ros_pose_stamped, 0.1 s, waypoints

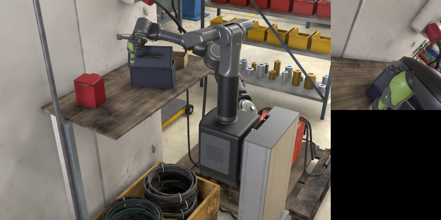R 632 -224 190, 24 0 -97, 67 -72 17, 83, tips 16 -2 113, 25 100 110, 7 102 115, -11 101 110, -29 98 91. Camera -431 984 823, 52 -70 -50, -82 -58 -3
pose: {position: {x: 0.6322, y: -0.2238, z: 0.1900}, orientation: {x: 0.920, y: 0.372, z: 0.111, w: 0.045}}
gripper: {position: 0.0835}
thumb: {thumb_x: 0.0161, thumb_y: -0.0021, thumb_z: 0.1133}
index: {index_x: 0.0251, index_y: 0.1002, index_z: 0.1097}
middle: {middle_x: 0.0067, middle_y: 0.1025, middle_z: 0.1147}
ring: {ring_x: -0.0110, ring_y: 0.1007, ring_z: 0.1104}
little: {little_x: -0.0292, little_y: 0.0975, little_z: 0.0909}

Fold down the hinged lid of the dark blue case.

pose: {position: {x: 0.6568, y: -0.2739, z: 0.1768}, orientation: {x: 0.920, y: 0.371, z: 0.113, w: 0.047}}
thumb: {thumb_x: 0.0161, thumb_y: -0.0020, thumb_z: 0.1133}
middle: {middle_x: 0.0063, middle_y: 0.1018, middle_z: 0.1147}
ring: {ring_x: -0.0117, ring_y: 0.1030, ring_z: 0.1096}
little: {little_x: -0.0293, little_y: 0.0975, little_z: 0.0909}
